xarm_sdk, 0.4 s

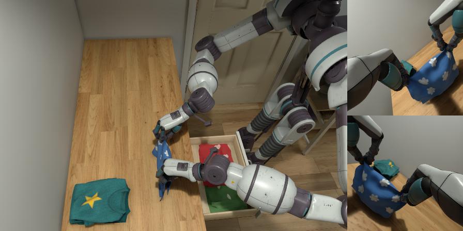R 646 185 968, 32 8 -95, 92 24 33, 0, tips 23 42 154, 30 62 155, 9 63 156. L 648 376 972, 32 -8 -94, -91 24 -33, 0, tips 21 -45 153, 30 -62 155, 6 -58 152. Base. Camera 726 866 2019, -11 -60 -79, -99 11 5
right.set_servo_cartesian([645.7, 185.5, 968.2, 161.0, 0.1, 104.4])
right.set_gripper_position(1)
right.move_thumb(23.1, 41.9, 154.2)
right.move_index(29.5, 62.2, 154.8)
right.move_middle(8.5, 62.8, 155.7)
left.set_servo_cartesian([648.0, 375.6, 972.0, -160.5, 0.3, -104.9])
left.set_gripper_position(0)
left.move_thumb(20.9, -44.8, 152.7)
left.move_index(29.9, -62.5, 154.9)
left.move_middle(6.4, -57.8, 151.5)
base.move(0.0, 0.0, 0.0)

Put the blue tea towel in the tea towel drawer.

right.set_servo_cartesian([615.6, 185.0, 951.3, 162.8, 0.2, 104.4])
right.set_gripper_position(0)
right.move_thumb(25.6, 80.9, 138.0)
right.move_index(28.5, 37.8, 142.9)
right.move_middle(7.0, 49.7, 148.0)
left.set_servo_cartesian([617.7, 374.9, 954.6, -162.0, 0.2, -104.9])
left.move_thumb(26.1, -78.7, 137.5)
left.move_index(27.6, -37.3, 142.5)
left.move_middle(6.8, -52.1, 148.3)
base.move(0.0, 0.1, 0.0)
